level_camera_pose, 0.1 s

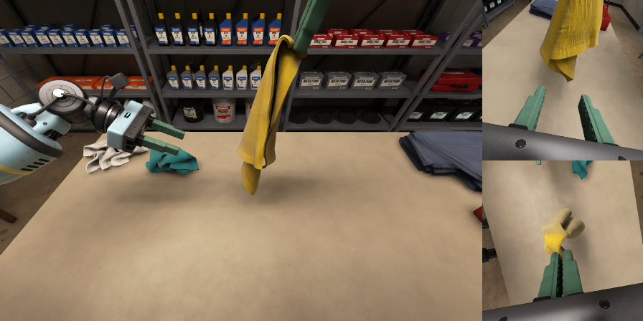R 94 79 335, -26 97 0, 0 0 100, 4. L -151 282 337, 89 46 0, 0 0 -100, 45. Base. Head 0 46. Camera 1337, 0 72 70, 100 0 0
R523520334474597500500500600004 L462571334589546500500500400045 B500500500 E500500

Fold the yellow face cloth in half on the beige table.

R523520334474597500500500600000 L461574334591542500500500400045
